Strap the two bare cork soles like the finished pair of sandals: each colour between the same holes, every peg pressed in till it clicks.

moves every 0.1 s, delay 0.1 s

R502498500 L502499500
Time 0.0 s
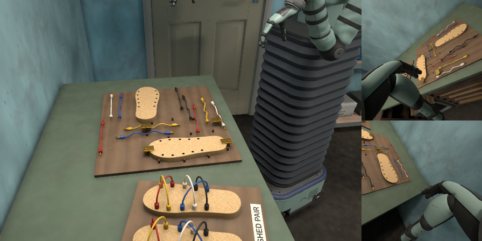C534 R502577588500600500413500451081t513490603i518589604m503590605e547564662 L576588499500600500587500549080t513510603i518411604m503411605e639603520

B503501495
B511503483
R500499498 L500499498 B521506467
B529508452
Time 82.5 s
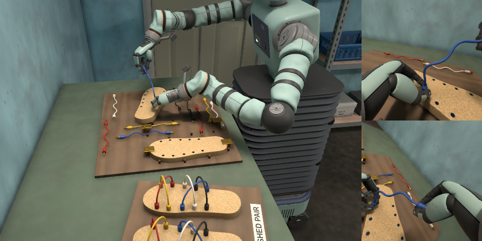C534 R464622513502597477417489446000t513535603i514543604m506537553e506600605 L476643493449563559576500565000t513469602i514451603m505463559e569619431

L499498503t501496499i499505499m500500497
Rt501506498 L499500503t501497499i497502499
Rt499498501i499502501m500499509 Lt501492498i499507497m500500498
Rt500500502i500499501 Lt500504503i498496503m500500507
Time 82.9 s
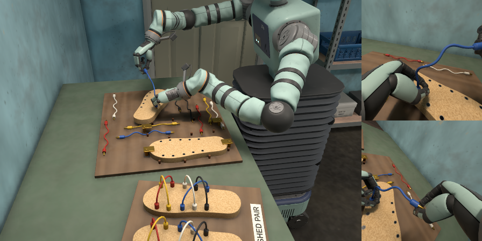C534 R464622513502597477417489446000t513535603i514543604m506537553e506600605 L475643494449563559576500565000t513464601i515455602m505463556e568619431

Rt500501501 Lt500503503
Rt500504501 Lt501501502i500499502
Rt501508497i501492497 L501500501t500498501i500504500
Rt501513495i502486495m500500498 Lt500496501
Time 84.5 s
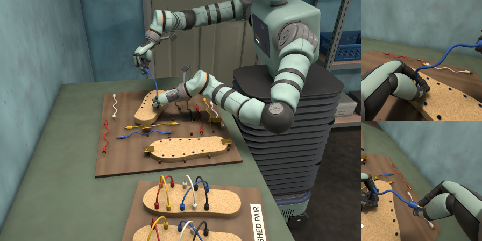C534 R464623514503597476417489446000t512535605i516542605m506537554e506601606 L475645494449563559576500565000t509464602i516457603m505464560e568620431

R496509507494502494500i500491497m500501499 Li498491501m500499503
R495511507493502493500i500491496 Li498497500
R495512507492503493500
R496513507491503493500t502511496i502490496
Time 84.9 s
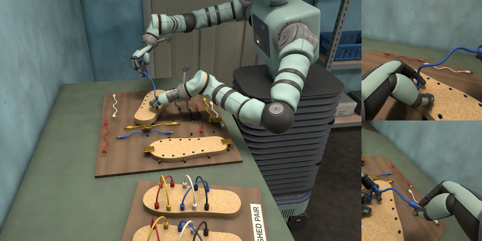C534 R462628516511594467414492450000t512535605i514542605m506538553e507606609 L475645494449563559576500565014t513480605i513442605m506463563e568620431

R497513506491503493500 Lm499500501
R498514506491504493500
R497514506490504493500t502510497
R496512508490504493500t501504498i499495498m500499502
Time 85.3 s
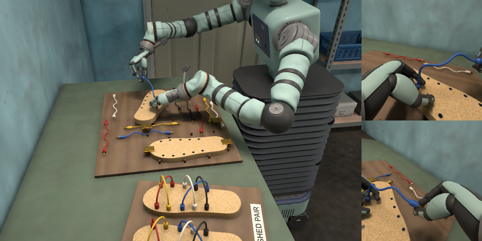C534 R460634517518588455411495455000t512536604i516542605m506538553e508612612 L475645494449563559576500565015t513480605i513442605m505463563e568620431

R496510510490504493500t501492500i498507500m500498506
R496508510491505494500t501484500i497515500m500500507 Lm500500499
R497506510493504495500i498516500m500500507
R499503507495502497500
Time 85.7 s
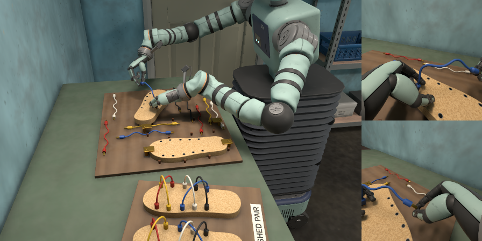C534 R458639521524577441408499462005t513526605i514551605m506537559e512619617 L475645494449563559576500565015t513480605i513442605m505463563e568620431

R500500503
R500499502499501499500
R501499501
hold
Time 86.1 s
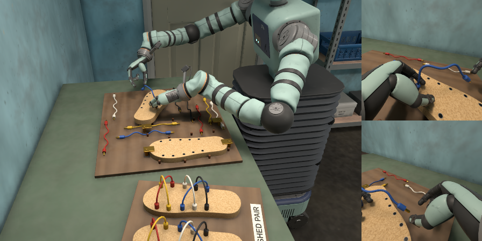C534 R457640522525574437407500464016t513520604i513559605m506537562e512620617 L475645494449563559576500565015t513480605i513442605m505463563e568620431

hold
hold
hold
hold
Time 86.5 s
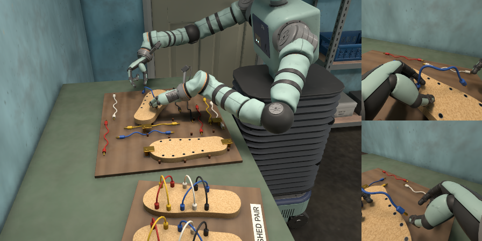C534 R457640522525574437407500464016t513519605i513559605m506537562e512620617 L475645494449563559576500565015t513480605i513442605m505463563e568620431

hold
hold
R501498501
hold
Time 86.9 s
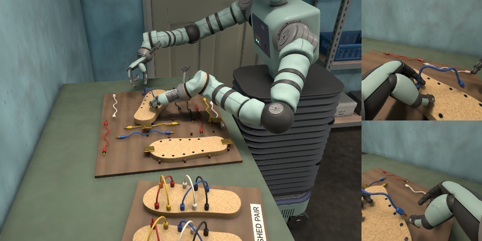C534 R457640522525574437407500464016t513519605i513559605m506537562e512620617 L475645494449563559576500565015t513480605i513442605m505463563e568620431

hold
hold
hold
R502498499503499502500
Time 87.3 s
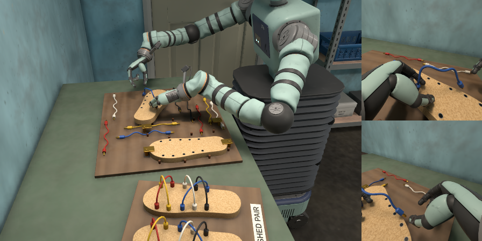C534 R457640522525574437407500464016t513519605i513559605m506537562e512620617 L475645494449563559576500565015t513480605i513442605m505463563e568620431

R503497498506499503500 L501498500
R505496495509498505500 L501498498499500499500
R506496492513497507500 L501498498498501498500
R506496491515497508500 L501498498498501498500
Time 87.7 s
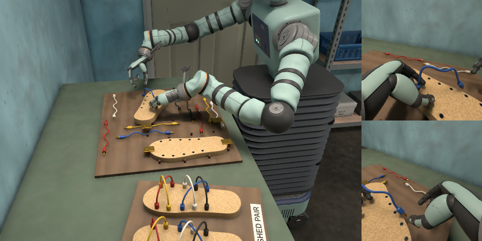C534 R459640520521582447408499461016t513519605i513559605m506537562e510616614 L475645493450564558576500565015t513480605i513442605m505463563e568619431

R506496491515498508500 L501498497
R507496491515498508500 L501498497498500499500
R507496491516497509500 L502498498498501498500
R507496490516497509500 L502498498498501498500
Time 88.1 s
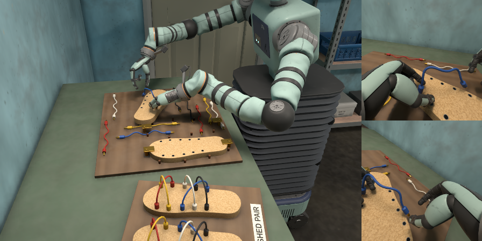C534 R461639517512594468410497457016t513519605i513559605m506537562e508609606 L476645492452567557576500564015t513480605i513442605m505463563e568617430

R507497491515498509500 L501498498
R506501492512498508500 L501498498499501499500
R504506494509498506500 L501498498498501498500
R502510497505499503500 L501498499498500498500
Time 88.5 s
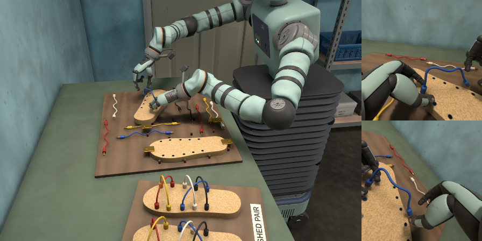C534 R462640513500599489412495453016t513519605i513559605m506537562e508606599 L476645490454569556577499563015t513480605i513442605m505463563e568615429

R502511499502500501500t500503500i500497500 L501498499t500495499i500502500
R502508500t500506500i500495500 Lt500493499i500505500
R501503501i500495500 L501498500499500500500t500494500
R501500501t500505500i500495500 Lt500496500i500505500
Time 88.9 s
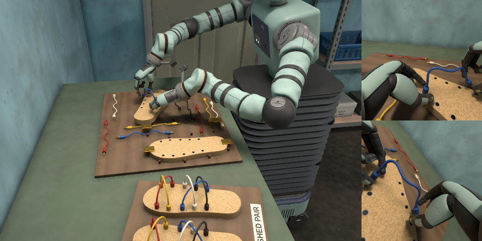C534 R463644512498600492412495452013t513522605i513557605m506537562e509607597 L476645490455570555577499564011t513477604i513443605m505463562e568614429

R501499501t500504500i500495500 Lt500497500i500505500
Rt499504500i500495500 Lt500495500i500505500
Rt499504500i500494500 Lt500501500i501505500
Rt500505500i501494500 Lt500501500i501505500
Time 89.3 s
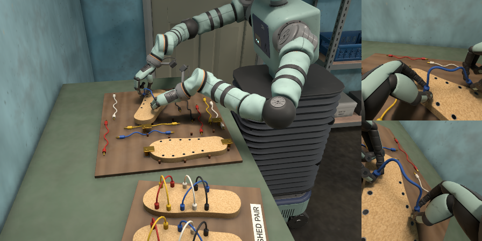C534 R463645512498600492412495453003t513528605i513550606m506537562e509608597 L476645490455571555577499563003t513472605i513450606m505463562e568614429

Rt500502499i500497499 Lt500498499i500502499
Rt501506497i501494497m500500499 Lt501492498i501505498m500500499
Rt502511496i502489496m500500497 Lt501487496i501509496m501500497
Rt502513496i502488496 Lt501486496i502511496
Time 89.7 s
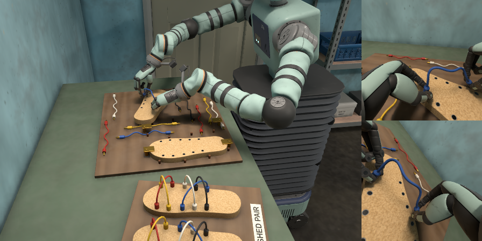C534 R463645512498600492412495453001t513529604i513548605m506537561e509608597 L476645490455571555577499563002t513472604i514452605m505463562e568614429

Ri502489496m500500497 Lm500500497
R501498502498500499500m500500497 L501498502m500500497
R500497503495500497500i502488495 L500498503t501489497
R498496504490501495500m500500497 L499498504i502512495m500500497
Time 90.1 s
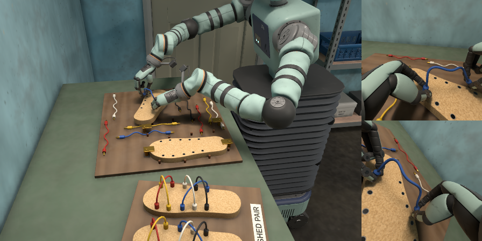C534 R463645512500600490412495453001t513529604i514548605m506537557e509608599 L476645490455571555577499564000t513470604i514452605m505463558e567615429

R498495505487502493500 L498499505
R498495505486502491500 L498499506501501500500
R498496505485502491500i502489496m500500498 L498500506502501501500m500500498
R498496505484502491500 L498500506502501503500
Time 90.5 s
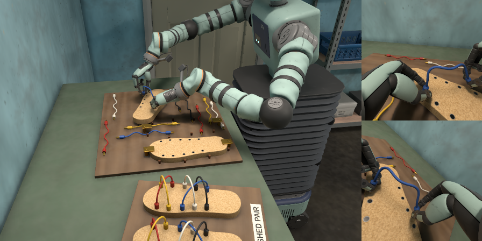C534 R461643513511595471410497456001t513529604i513548605m506537555e509612605 L475645492456570556578499563000t512471604i514453605m505463556e566616430

R498495505483502492500 L498500505503501504500
R498495505484502492500 L499501505504501504500i501511496m500499498
R498496505484502492500 L499501506504502503500
R498497505484502492500 L499500504503502503500
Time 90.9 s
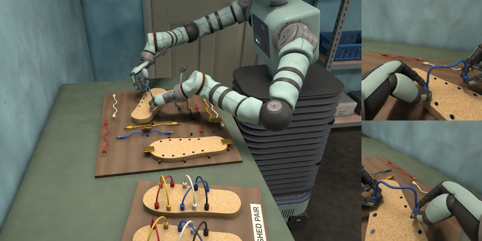C534 R461642514520585451409498459001t513529604i514548605m506537554e510616609 L473646494453566559579500562000t512471604i514453605m505463554e567619431

R499497505484502492500 L499500503502501503500
R499498505486502494500
R499500504489502495500
R501502502493501497500
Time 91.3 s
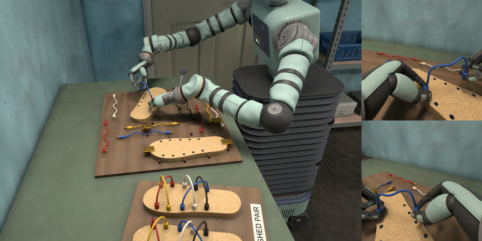C534 R459641515528567431407500463001t513529604i514548605m506537554e514624613 L473647495453562563580500560001t512471604i514452605m505462553e568621432

R501503501497501499500 L501498501
hold
Lt503489496
hold
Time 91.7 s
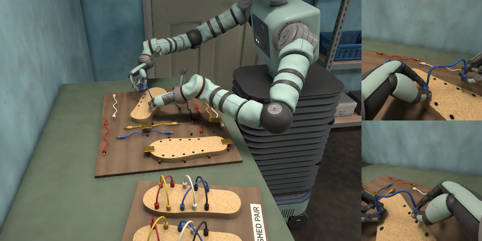C534 R459642515528563428407500464001t513529604i514548605m506537554e515625613 L473647495453562563580500560001t512471604i514452605m505462553e568621432

hold
R502499501
R502499501499500500500
R503500500
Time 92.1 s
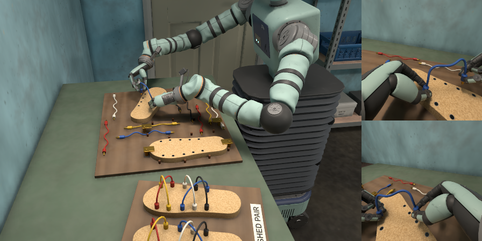C534 R460642515528563428407500464001t513529604i514548605m506537554e515625613 L473647495452562563580500560001t513470604i514452605m505462553e568621432

R503501499498500499500
R503502499
R504502500498500499500
R504502500498500499500
